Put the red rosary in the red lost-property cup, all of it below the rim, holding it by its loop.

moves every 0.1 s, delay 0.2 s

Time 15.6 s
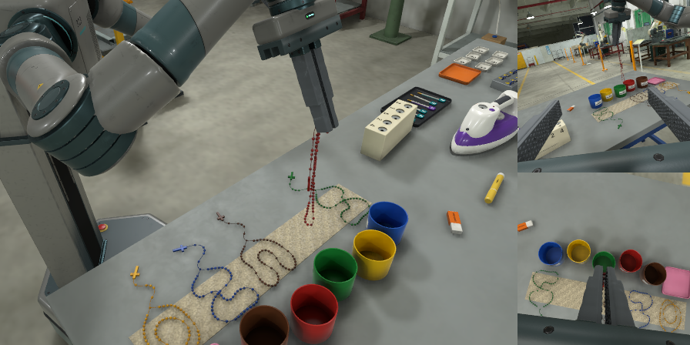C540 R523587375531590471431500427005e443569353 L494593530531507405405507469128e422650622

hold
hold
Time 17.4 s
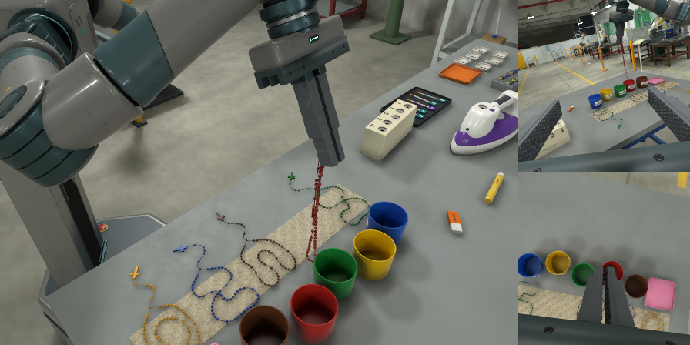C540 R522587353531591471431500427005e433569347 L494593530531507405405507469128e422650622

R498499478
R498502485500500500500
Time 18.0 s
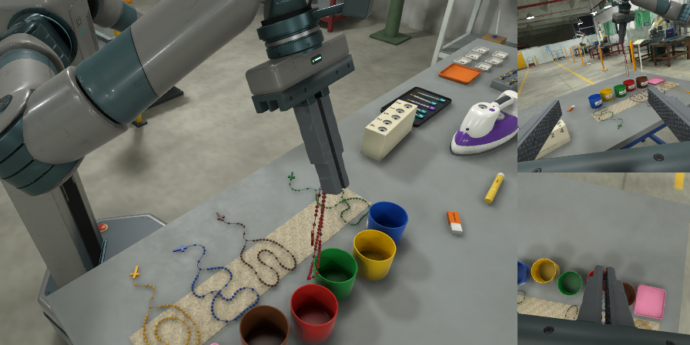C540 R522588342531591471432500427005e429570345 L494593530531507405405507469128e422650622

R499549501
R499554501
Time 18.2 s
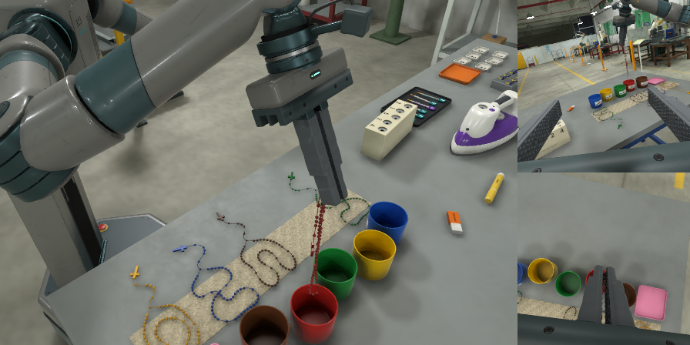C540 R521594342531591471431500427005e428572344 L494593530531507405405507469128e422650622

R499557501
R499557501
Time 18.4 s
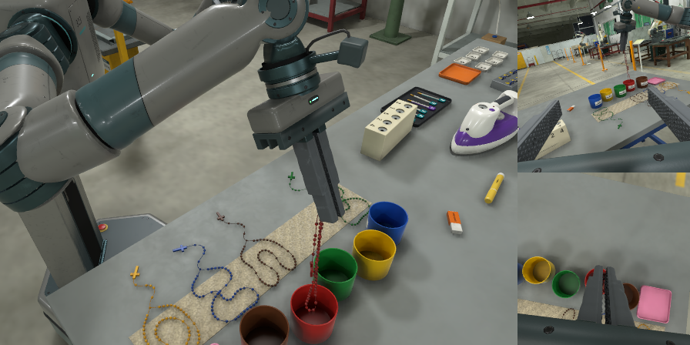C540 R522602342531591471431500427005e426575343 L494593530531507405405507469128e422650623

R498557501
R498552501
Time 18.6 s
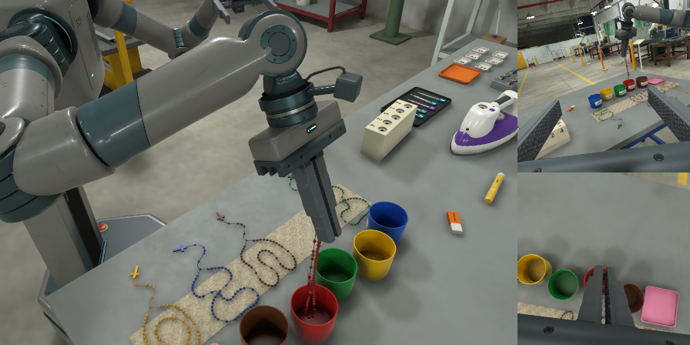C540 R522612341531591471431500427005e423578342 L494593530531507405405507469128e422650622

R498546501
R499534501
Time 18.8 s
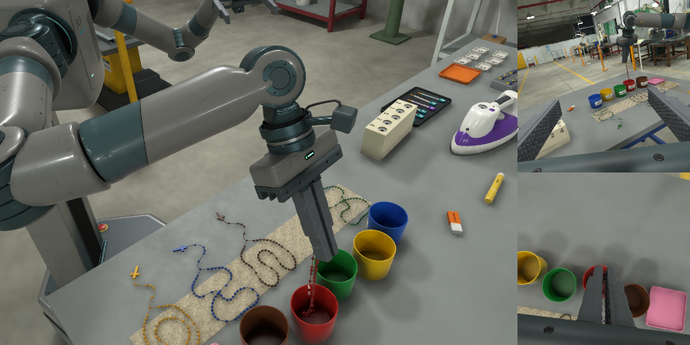C540 R522622342531591471431500427005e421580341 L494593530531507405405507469128e422650623

R499523501
hold
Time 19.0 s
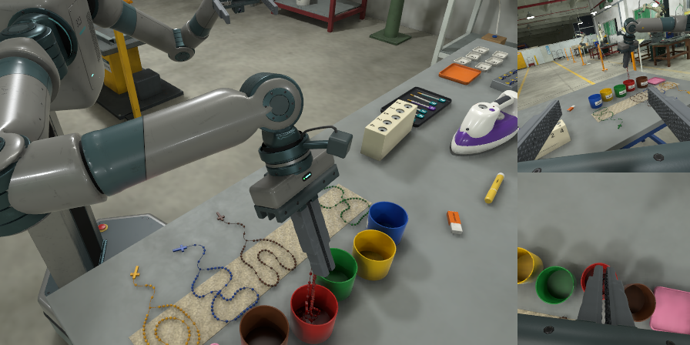C540 R522630341531591471431500427005e419582340 L494593530531507405405507469128e422650623

R498504501
hold
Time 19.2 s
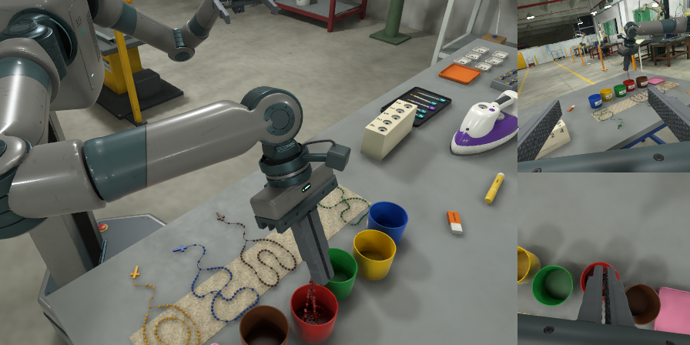C540 R522634341531591471431500427005e419583340 L494593530531507405405507469128e422650623

hold
hold
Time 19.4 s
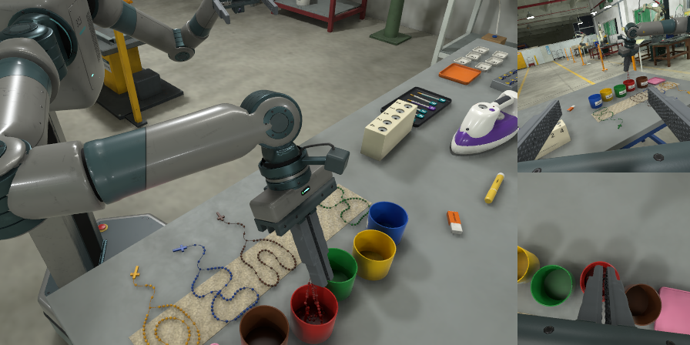C540 R522634341531591471431500427005e419583340 L494593530531507405405507469128e422650622

hold
hold
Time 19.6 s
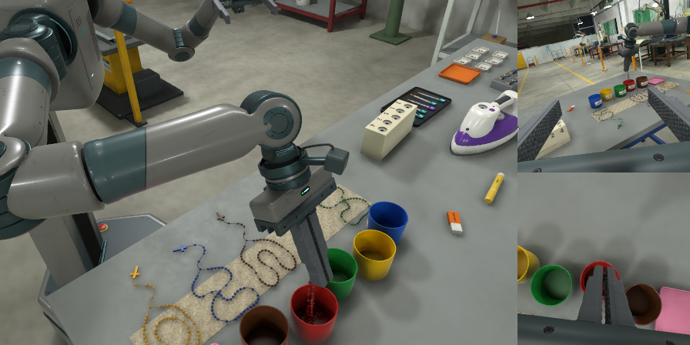C540 R522635341531591471431500427005e419583340 L494593530531507405405507469128e422650622

hold
hold
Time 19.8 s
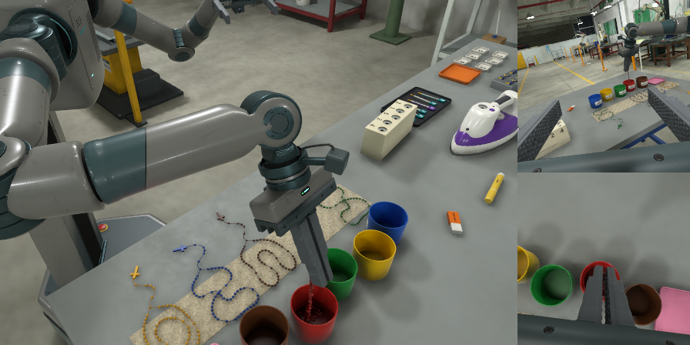C540 R522635341531591471432500427005e419583340 L494593530531507405405507469128e422650622

hold
hold
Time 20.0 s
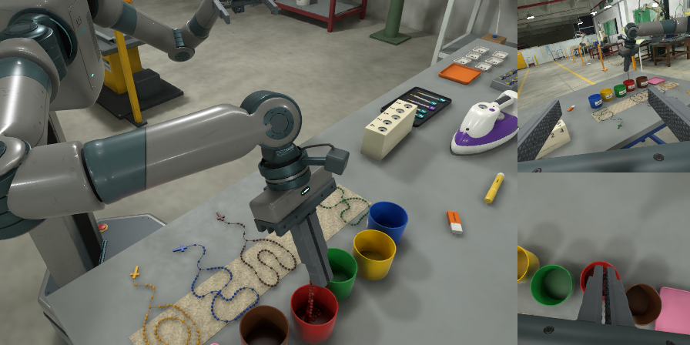C540 R522635341531591471432500427005e419583340 L494593530531507405405507469128e422650622

hold
hold
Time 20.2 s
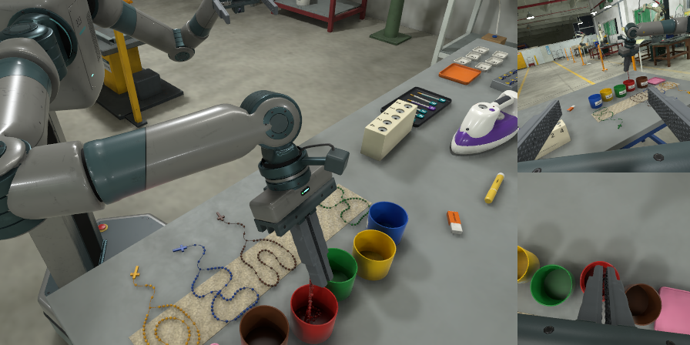C540 R522635341531591471432500427005e419583340 L494593530531507405405507469128e422650622

hold
hold
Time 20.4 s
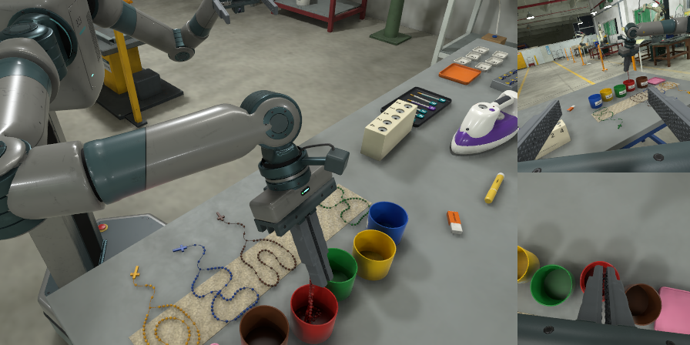C540 R522635341531591471432500427005e419583340 L494593530531507405405507469128e422650622

hold
hold
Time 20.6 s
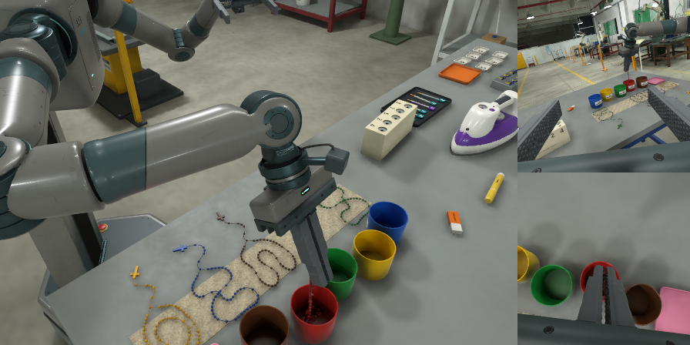C540 R522635341531591471432500427005e419583340 L494593530531507405405507469128e422650622

hold
hold
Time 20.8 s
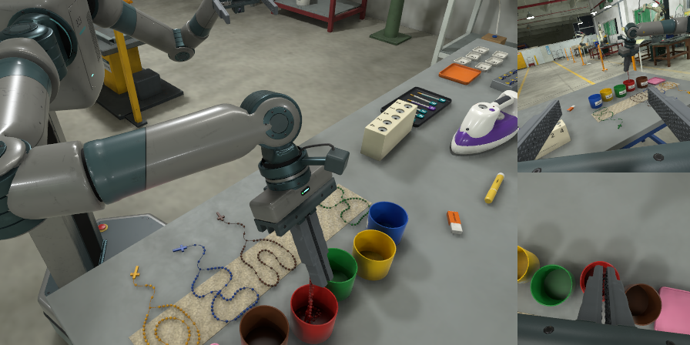C540 R522635341531591471432500427005e419583340 L494593530531507405405507469128e422650622

hold
hold
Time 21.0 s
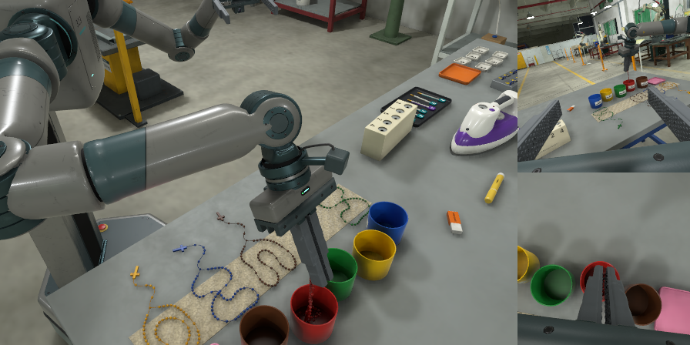C540 R522635341531591471432500427005e419583340 L494593530531507405405507469128e422650622

hold
R499503501
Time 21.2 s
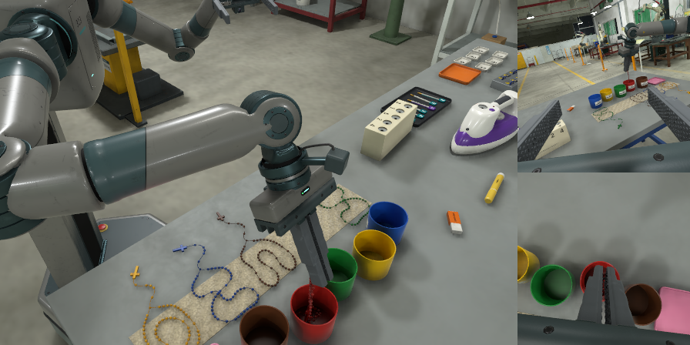C540 R522635341531591471432500427005e419583340 L494593530531507405405507469128e422650622

R499510501
R499522501
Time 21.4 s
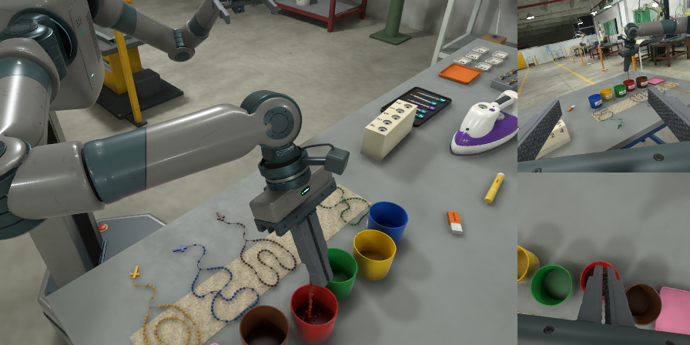C540 R522635341531591471432500427005e419583340 L494593530531507405405507469128e422650622

R499532501
R499539501
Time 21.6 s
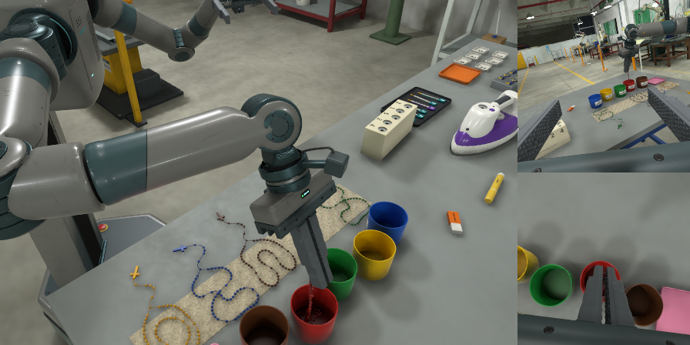C540 R522636342531591471432500427005e419583340 L494593530531507405405507469128e422650622

R499541501
R499539501
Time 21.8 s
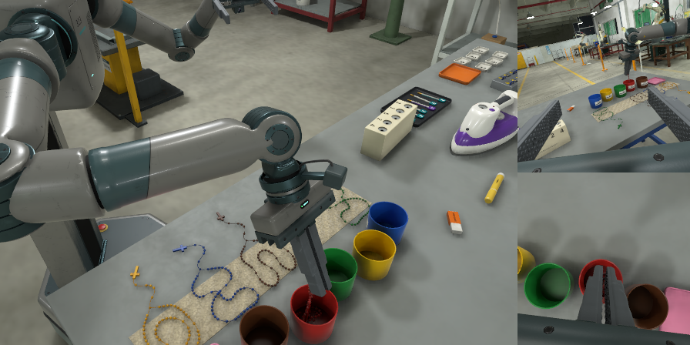C540 R522643342531591471431500427005e418584340 L494593530531507405405507469128e422650622

R499534502
R499525502
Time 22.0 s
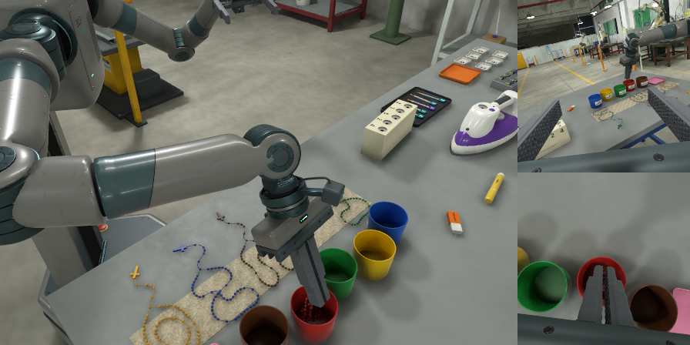C540 R522650342531591471431500427005e418585340 L494593530531507405405507469128e422650622

R499516501
R499508501
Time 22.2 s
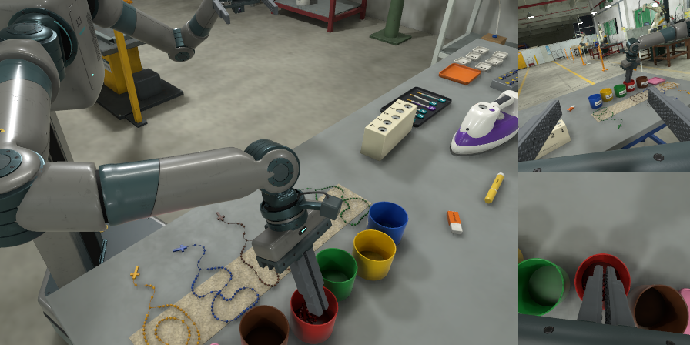C540 R522656342531591471431500427005e419586340 L494593530531507405405507469128e422650623

hold
hold
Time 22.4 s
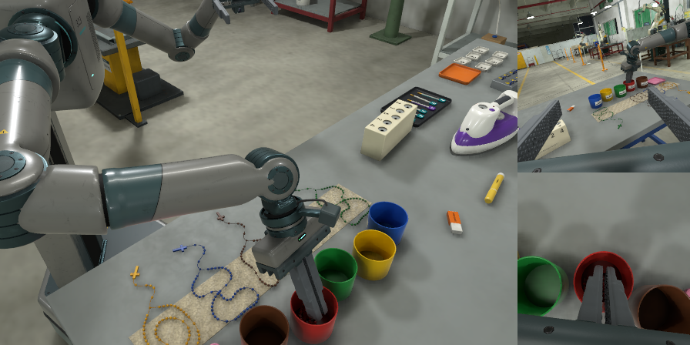C540 R522659342531591471431500427005e419587340 L494593530531507405405507469128e422650623

hold
hold
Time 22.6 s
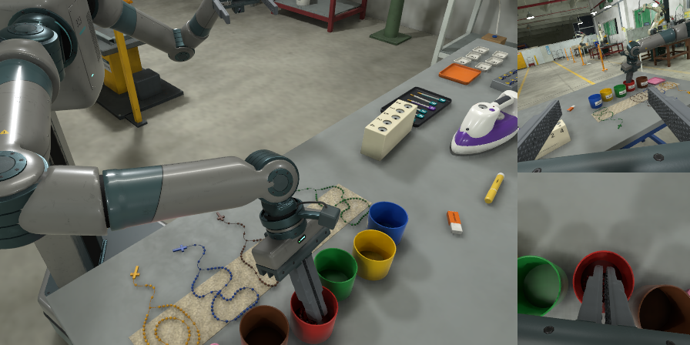C540 R522659342531591471431500427005e419587340 L494593530531507405405507469128e422650622

hold
R499498501500500500510
R499498501500500500509
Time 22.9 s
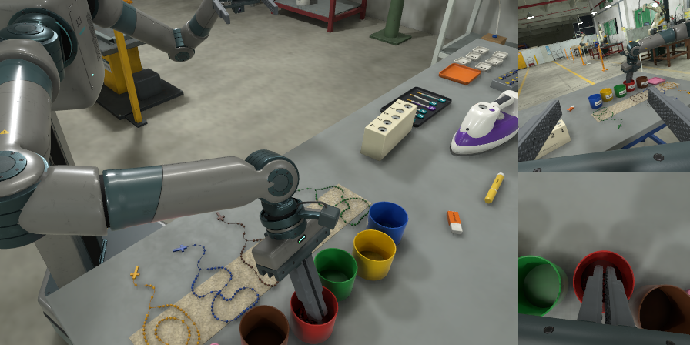C540 R522659342531591471432500427005e419587340 L494593530531507405405507469128e422650622

hold
hold
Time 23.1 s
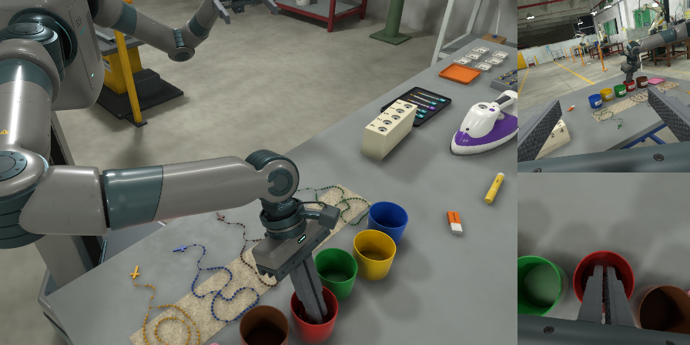C540 R522659342531591471432500427011e419587340 L494593530531507405405507469128e422650622

R498495501
R498488501
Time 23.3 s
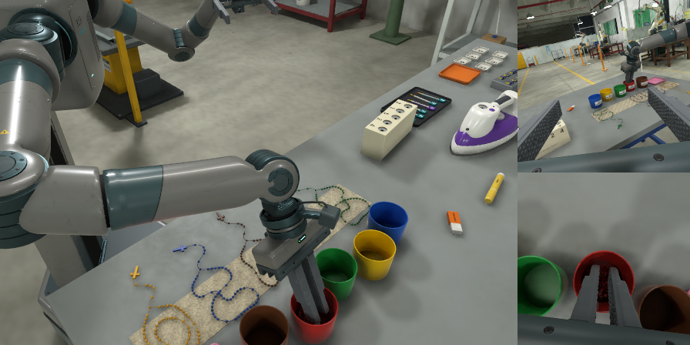C540 R522659342531591471432500427014e419587340 L494593530531507405405507469128e422650622

R496474503
R493457506
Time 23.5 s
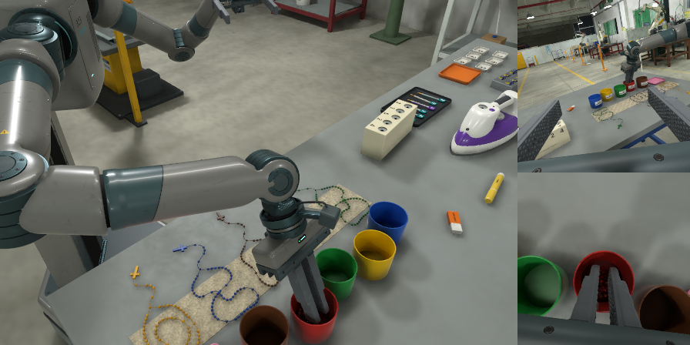C540 R522659342531591471432500427014e419587340 L494593530531507405405507469128e422650622

R488444510500500500540
R484438513500500500540
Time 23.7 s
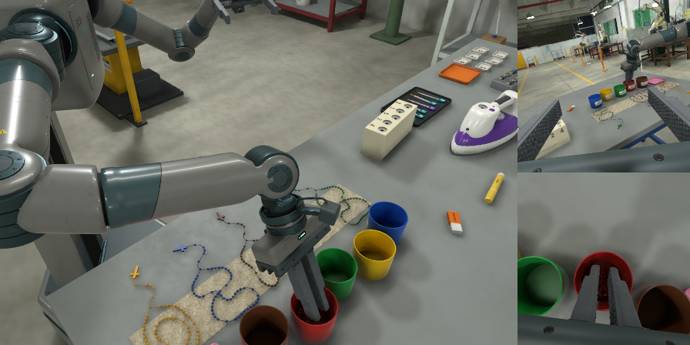C540 R522656342531591471432500427014e419587340 L494593530531507405405507469128e422650622

R482441516500500500540
R481447518500500500527
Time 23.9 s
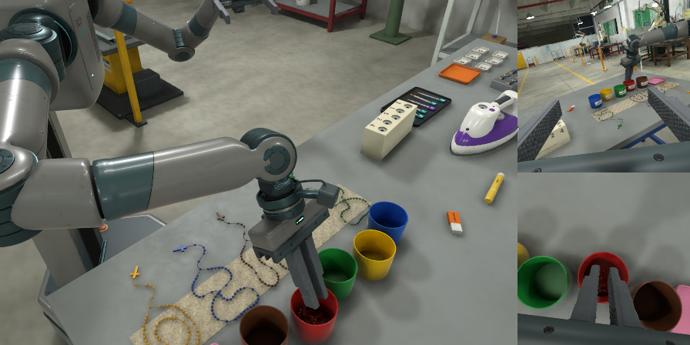C540 R520648343531591471432500427014e417585339 L494593530531507405405507469128e422650622

R482459516
R485471513
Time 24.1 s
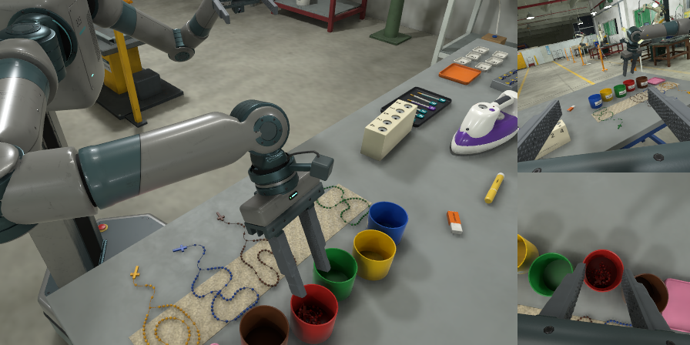C540 R517637346531591471432501427054e415584339 L494593530531507405405507469128e422650622

R490482508
R494491505
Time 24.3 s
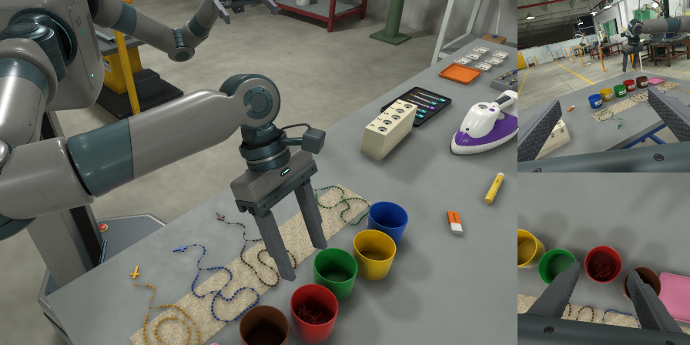C540 R514630349532590471432501427070e414583338 L494593530531507405405507469128e422650622

hold
hold
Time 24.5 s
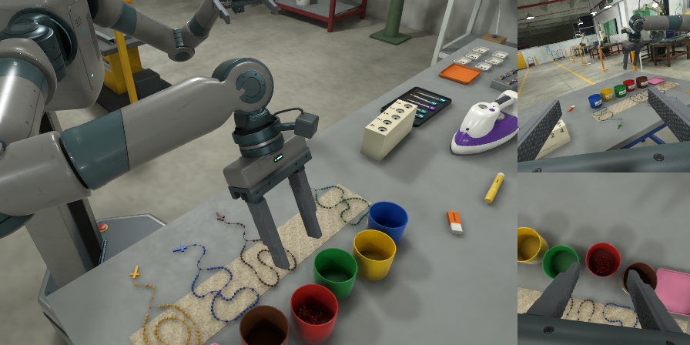C540 R512626350531591471432501427070e414582338 L494593530531507405405507469128e422650622

hold
hold
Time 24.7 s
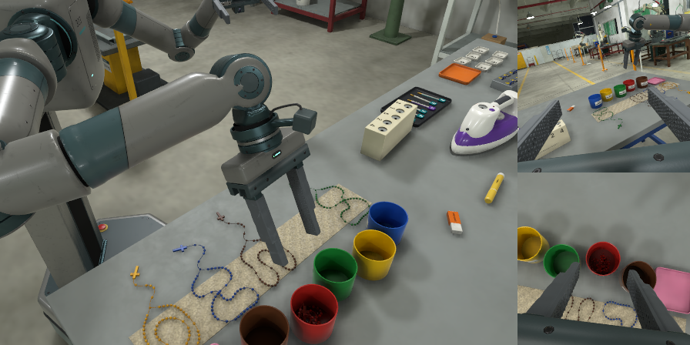C540 R512626351531591471432500427070e414582338 L494593530531507405405507469128e422650622

hold
hold
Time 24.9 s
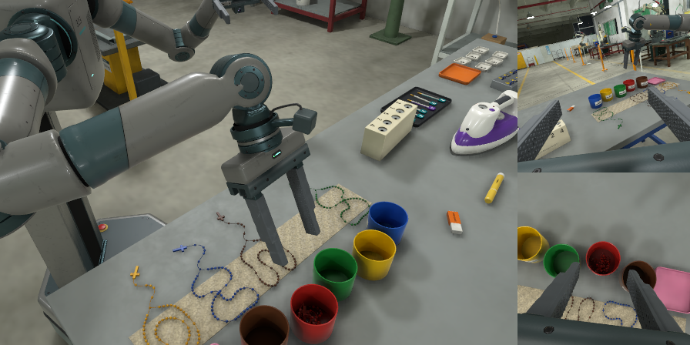C540 R512626351531591471432500427070e414582338 L494593530531507405405507469128e422650622

hold
hold
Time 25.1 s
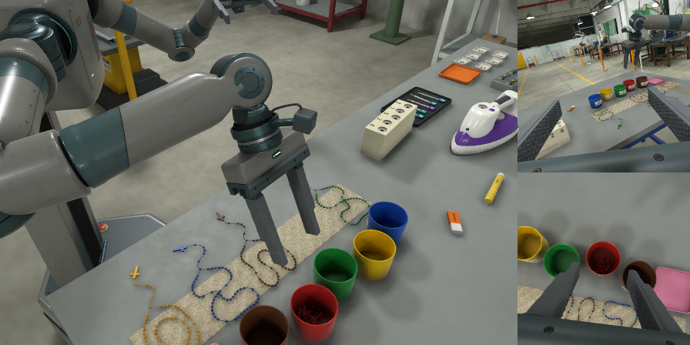C540 R512626351531591471432500427070e414582338 L494593530531507405405507469128e422650622

hold
hold
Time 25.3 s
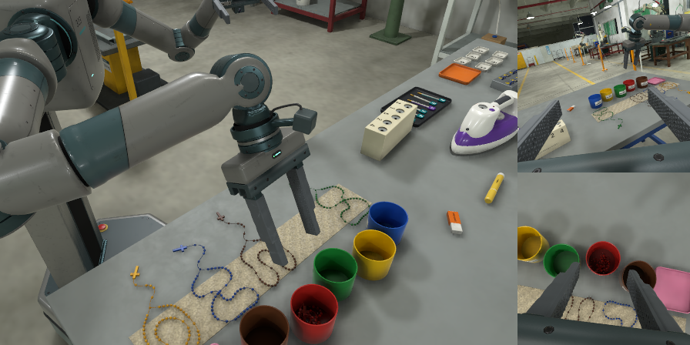C540 R512626351531591471432500427070e414582338 L494593530531507405405507469128e422650622

done
